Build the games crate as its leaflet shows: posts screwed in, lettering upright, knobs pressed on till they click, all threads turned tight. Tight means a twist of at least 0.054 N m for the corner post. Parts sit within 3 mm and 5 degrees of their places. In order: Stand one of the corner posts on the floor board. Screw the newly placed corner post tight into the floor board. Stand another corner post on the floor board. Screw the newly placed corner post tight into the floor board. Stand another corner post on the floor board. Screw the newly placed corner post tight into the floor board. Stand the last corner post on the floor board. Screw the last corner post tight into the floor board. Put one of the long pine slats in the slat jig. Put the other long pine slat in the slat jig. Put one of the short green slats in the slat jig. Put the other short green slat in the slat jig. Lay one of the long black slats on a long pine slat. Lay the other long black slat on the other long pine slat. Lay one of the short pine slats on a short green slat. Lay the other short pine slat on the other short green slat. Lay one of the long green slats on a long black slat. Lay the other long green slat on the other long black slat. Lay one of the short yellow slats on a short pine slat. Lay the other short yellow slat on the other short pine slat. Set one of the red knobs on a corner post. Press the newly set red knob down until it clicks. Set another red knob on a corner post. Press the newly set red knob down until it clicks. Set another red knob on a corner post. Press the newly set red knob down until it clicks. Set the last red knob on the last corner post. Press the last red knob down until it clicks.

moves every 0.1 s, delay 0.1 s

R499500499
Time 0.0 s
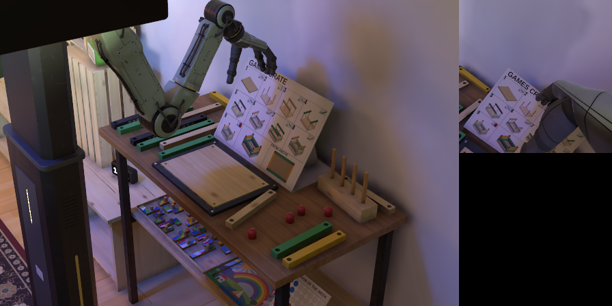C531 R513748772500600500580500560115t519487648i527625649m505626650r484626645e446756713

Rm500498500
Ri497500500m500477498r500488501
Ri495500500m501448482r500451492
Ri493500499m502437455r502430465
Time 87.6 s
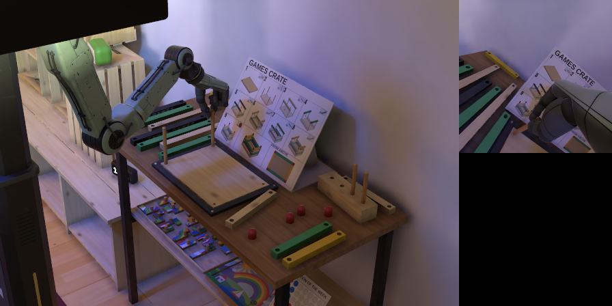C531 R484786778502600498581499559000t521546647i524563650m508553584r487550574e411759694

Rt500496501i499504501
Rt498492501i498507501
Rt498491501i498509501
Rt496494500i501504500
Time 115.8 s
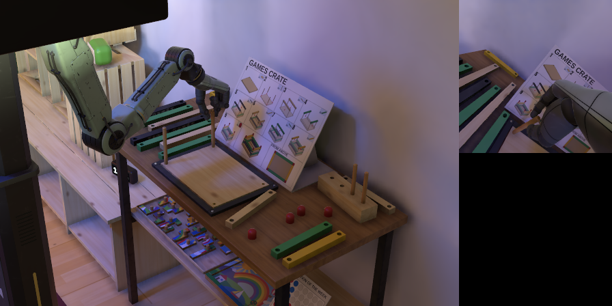C531 R484786778502600498581500559006t518537648i524572651m508553584r487550574e411759694

Rm500499506
R501501500i497501499
R503501499502500501500r500500501
R505501498502500502500
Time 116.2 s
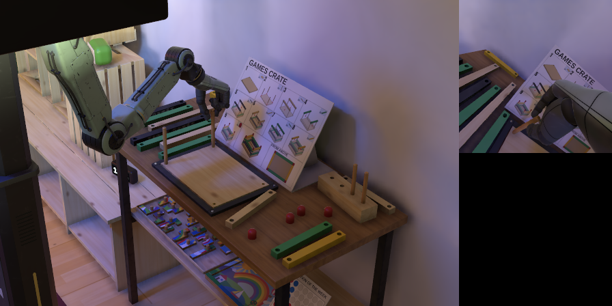C531 R484786778502600498581500559005t519538649i522574650m508552590r487548579e411759694

R503501498501500501500
hold
hold
Rt501501500
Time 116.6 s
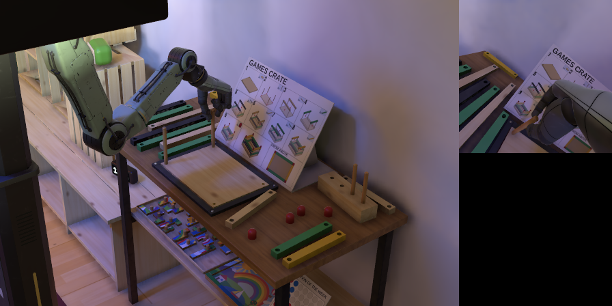C531 R486786777500600500581500559005t519538649i521573650m508552590r487548580e412759693

Rt500505500i500497501
R501501500t500506500
Rt500505500i501495500
Rt500500499i501493500
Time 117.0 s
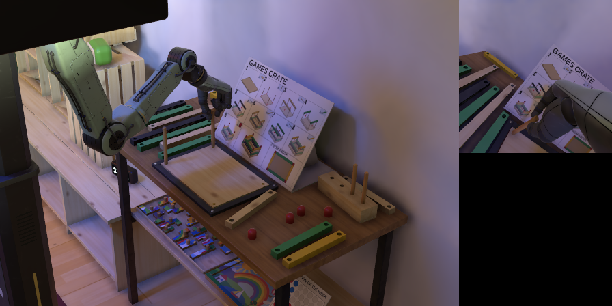C531 R486786777500600500581500559001t519541649i521572651m508552590r487548580e412759693

Rt500500499i501493499
Rt501506498i501496498m500500499
Rt501512498i501494497m500500496r500500497
Rt501512497i501494497r500500496
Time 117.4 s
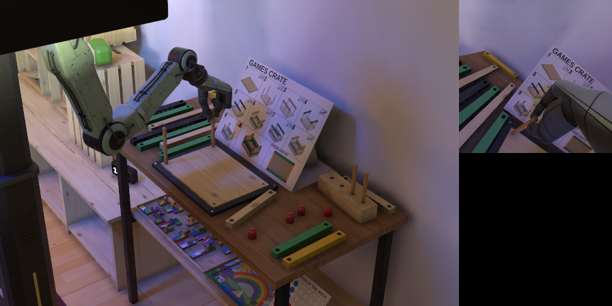C531 R486786777501600500581500559000t519540649i522568651m508552590r487548580e412759694

Ri501493498m500500496
Rt501509497i501492497m500500496r500500497
Rm500500496r500500497
Rt501509498m500500496r500500497
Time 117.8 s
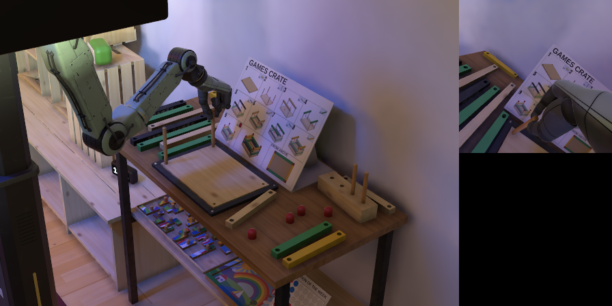C531 R486786777500600500581500559000t519543649i522569650m508552584r487548575e412759693

Ri501492498m500500496r500501497
Rm500500496r500501497
hold
Rm500501497r500501497
